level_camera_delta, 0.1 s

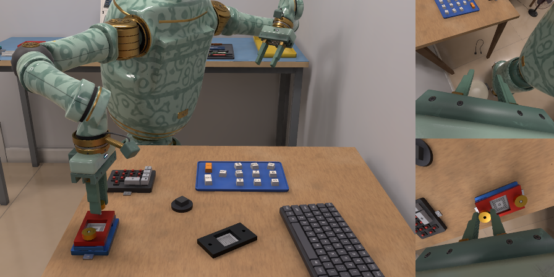R -218 474 767, 0 100 -1, -17 -1 -99, 25. L 192 353 1446, -42 76 -50, -77 0 64, 47. Base. Camera 531, 0 40 92, 100 0 0

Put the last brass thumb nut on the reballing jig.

R499502498500500500492 B500500500
